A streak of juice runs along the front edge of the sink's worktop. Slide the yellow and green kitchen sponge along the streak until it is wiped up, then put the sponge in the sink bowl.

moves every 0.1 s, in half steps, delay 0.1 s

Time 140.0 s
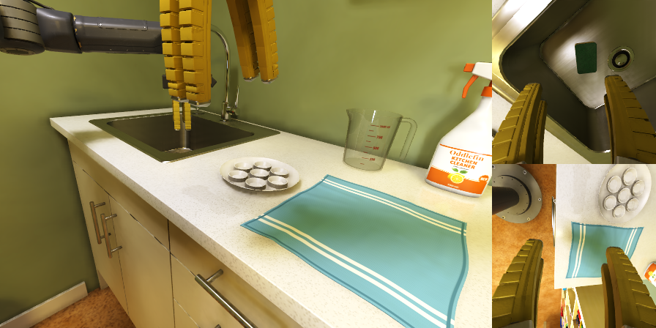C522 R497504322514598515565479573084e574449303 L452539432500600501469499595084e374485394

L465450457
L471470465
L483488479e480502497
hold
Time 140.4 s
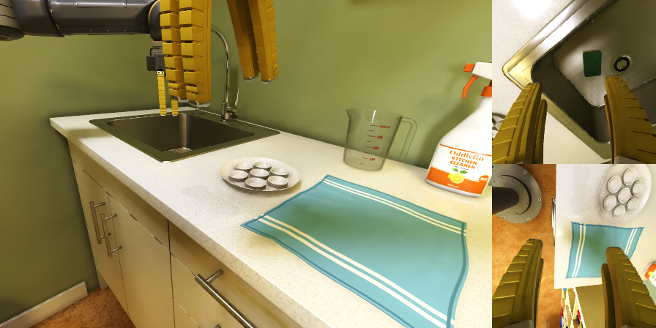C522 R497504322514598515565479573084e574449303 L446532424500600501469499595084e366481393

hold
hold
hold
hold
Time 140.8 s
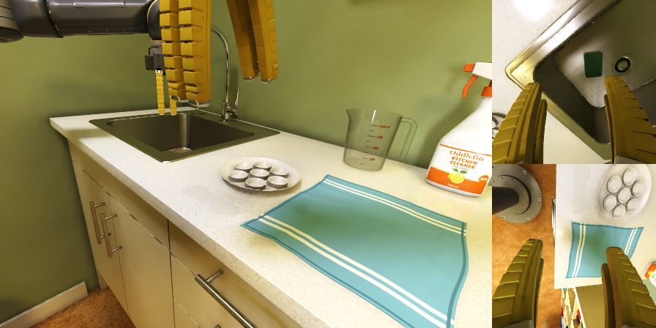C522 R497504322514598515565479573084e574449303 L446532424500600500469500595084e366482393

hold
hold
hold
hold
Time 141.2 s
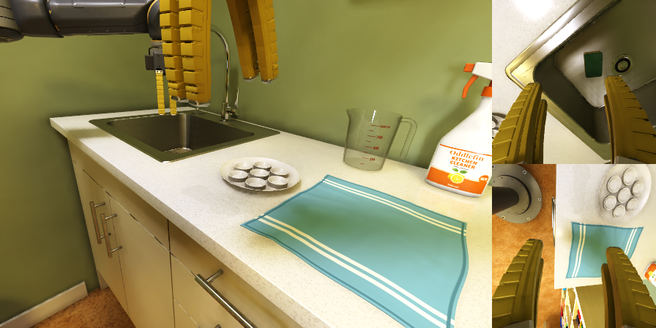C522 R497504322514598515565479573084e574449303 L446532424500600500469500595084e366482393

hold
hold
hold
hold
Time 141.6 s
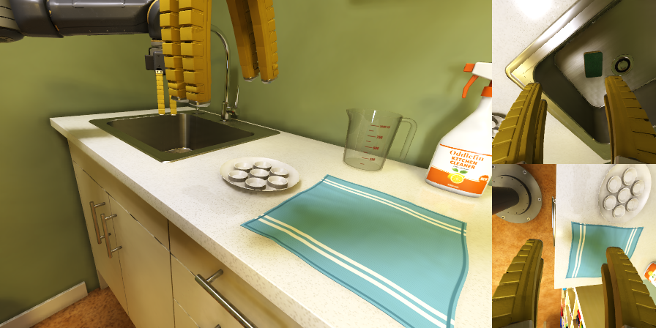C522 R497504322514598515565479573084e574449303 L446532424500600500469500595084e366482393

hold
hold
hold
hold
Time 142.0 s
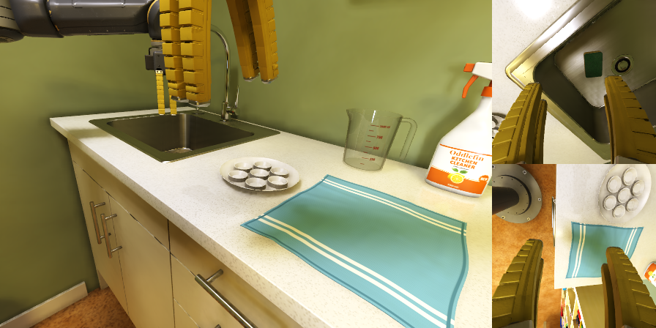C522 R497504322514598515565479573084e574449303 L446532424500600500469500595084e366482393

done
